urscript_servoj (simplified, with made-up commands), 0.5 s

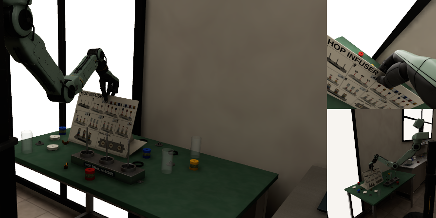R joints 0 41 78 -9 -85 15, 806 -19 274, -4 2 -100, 95 -30 -4, 0, tips 20 49 148, 31 66 150, 8 66 149, -13 48 75. Torso joints 766. Base. Camera -914 -798 660, 94 25 -23, 27 -96 5
servoj([0.0081, 0.7119, 1.3594, -0.1612, -1.4887, 0.2623])
rq_move(255)
set_thumb([0.020, 0.049, 0.148])
set_index([0.031, 0.066, 0.150])
set_middle([0.008, 0.066, 0.149])
set_ring([-0.013, 0.048, 0.075])
set_torso([0.766])
set_base([0.000, 0.000, 0.0000])

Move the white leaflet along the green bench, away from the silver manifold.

servoj([-0.0068, 0.6872, 1.5241, -0.1682, -1.6364, 0.2492])
set_thumb([0.022, 0.072, 0.138])
set_index([0.028, 0.055, 0.145])
set_middle([0.007, 0.056, 0.144])
set_ring([-0.013, 0.050, 0.069])
